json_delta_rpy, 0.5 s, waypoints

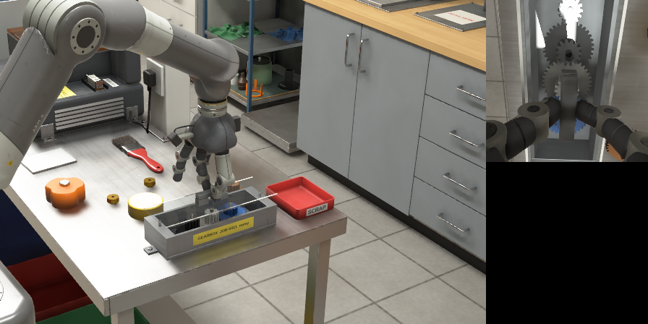R 634 95 109, 0 0 -100, 7 100 0, 10, tips 0 -17 175, 30 96 176, 0 16 178, -30 100 175. Camera -233 -1142 919, 55 71 -44, 80 -60 2

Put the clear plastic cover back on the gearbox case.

{"arm": {"position": {"x": -0.6, "y": -0.6, "z": -3.2}, "rotation": {"roll": 0.0, "pitch": 0.0, "yaw": 0.2}, "grip": 0.00, "thumb": {"thumb_x": 0.0, "thumb_y": 16.5, "thumb_z": -6.7}, "index": {"index_x": 0.0, "index_y": -0.5, "index_z": 0.2}, "middle": {"middle_x": 0.0, "middle_y": -26.0, "middle_z": -12.0}, "ring": {"ring_x": 0.0, "ring_y": -0.3, "ring_z": 0.2}}}
